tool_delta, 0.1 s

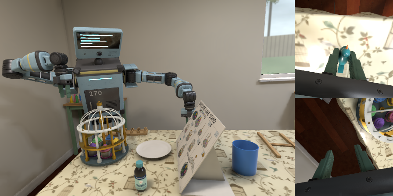R -485 128 894, 0 100 1, 88 0 -47, 46. L 267 411 1016, 1 100 1, 95 -1 -31, 22. Base. Camera 470, -1 19 98, 100 6 0

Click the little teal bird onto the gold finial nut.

R500500500 L477471466500500521478 B500500500
